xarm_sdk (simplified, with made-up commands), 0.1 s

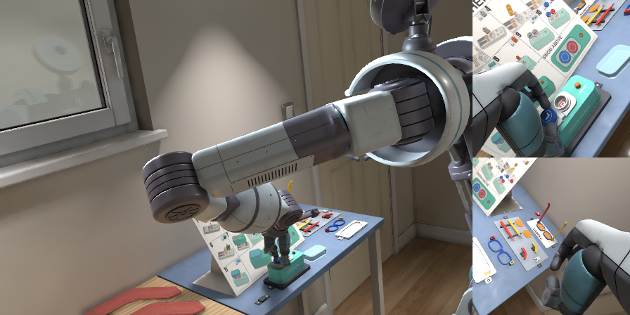R 505 -473 225, 0 0 -100, 88 48 0, 2, tips 24 42 133, 27 75 135, 9 54 93. L 483 132 66, 2 2 -100, -91 42 -1, 15, tips 25 -33 133, 26 -83 135, 9 -54 90. Base. Camera -361 1078 740, 69 -68 -24, -72 -68 -14
right.set_servo_cartesian([505.4, -472.8, 225.0, 179.8, 0.1, 118.5])
right.set_gripper_position(17)
right.move_thumb(24.0, 41.8, 133.5)
right.move_index(26.6, 74.9, 135.5)
right.move_middle(8.6, 54.3, 93.1)
left.set_servo_cartesian([482.6, 131.9, 66.4, -179.6, 1.5, -114.6])
left.set_gripper_position(108)
left.move_thumb(25.1, -33.1, 132.8)
left.move_index(25.8, -83.3, 134.6)
left.move_middle(8.7, -53.9, 89.9)
base.move(0.0, 0.0, 0.0)

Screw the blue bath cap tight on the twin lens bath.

right.set_servo_cartesian([505.5, -473.0, 224.6, 179.8, 0.1, 118.5])
right.set_gripper_position(19)
right.move_thumb(24.0, 41.9, 133.5)
right.move_index(26.1, 74.6, 135.7)
right.move_middle(8.6, 54.4, 93.2)
left.set_servo_cartesian([482.0, 132.3, 66.1, -178.9, 1.0, -87.6])
left.set_gripper_position(120)
left.move_thumb(25.1, -31.8, 132.4)
left.move_index(25.8, -84.3, 134.1)
left.move_middle(8.7, -54.0, 89.8)
base.move(0.1, 0.1, 0.0)
